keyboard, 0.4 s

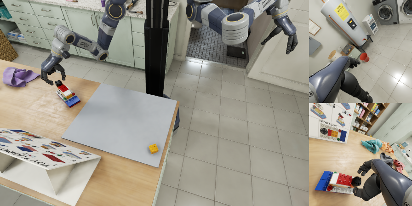R -486 597 653, 0 100 -3, -86 -2 -51, 43, tips 15 18 124, 24 75 125, 6 76 125, -10 42 59, -22 40 53. L 604 441 748, 0 100 0, -76 1 65, 96, tips 15 12 123, 21 -106 124, 4 -106 125, -13 -107 122, -28 -104 102. Base. Camera 702, 2 76 65, 100 -2 0

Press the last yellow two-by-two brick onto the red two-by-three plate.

R> d63 r15 s43 q11 z2 ring 0 0 3 little 0 0 3
